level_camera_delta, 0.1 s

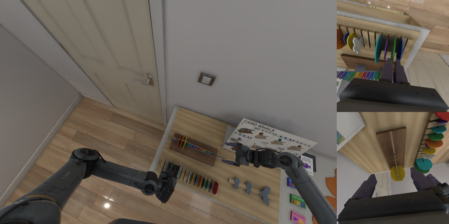R 344 818 86, -57 79 23, -36 0 -93, 94. L 6 883 -25, 11 94 32, -93 -2 36, 11. Base. Camera 1041, 0 92 39, 100 0 0

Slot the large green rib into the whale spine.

R500500500 L501504500500500500500 B500500500
